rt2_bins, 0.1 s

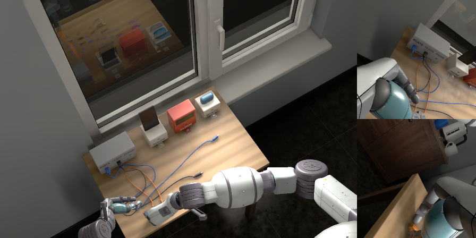R 716 288 21, 52 3 -86, -6 100 0, 7, tips 21 38 153, 23 77 155, 8 54 93. L 749 348 135, -7 -87 -49, -78 -26 57, 8, tips 21 -38 153, 23 -78 155, 9 -54 93. Base. Camera 81 417 1946, 43 -19 -88, -51 -86 -7

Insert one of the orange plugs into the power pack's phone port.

0 129 128 129 128 128 128 253 128 129 128 129 126 128 128 128 128 131 127 124 130 126 125 238 128 128 128 128 128 128 128 128 128 128 128 128
